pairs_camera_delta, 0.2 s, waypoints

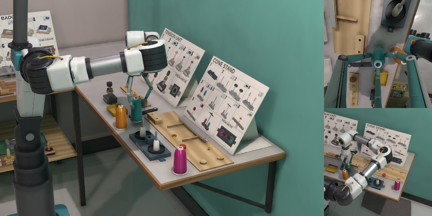R -113 -15 2316, 0 91 42, -100 3 -7, 41, tips 0 -27 199, 24 13 199, -23 14 199. Base. Camera 1037, 0 -91 -41

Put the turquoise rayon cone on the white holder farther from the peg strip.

position x=+21 y=-45 z=-95 rotation rx=+0.0 ry=+0.6 rz=+0.7 grip=-15 thumb thumb_x=+0 thumb_y=+8 thumb_z=-2 index index_x=-10 index_y=-6 index_z=-3 middle middle_x=+10 middle_y=-6 middle_z=-3 | base forward=+0 left=-1 turn_left=+0.0
